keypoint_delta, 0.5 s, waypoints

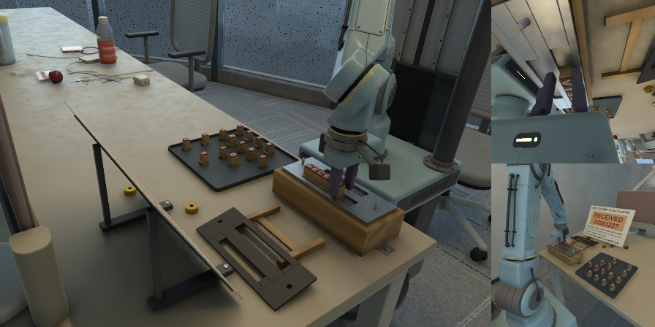R 181 381 602, 1 100 1, -81 1 -58, 27. Camera 1211, 2 49 87, 100 -5 0

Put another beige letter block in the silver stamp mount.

R486463516500500500500500499
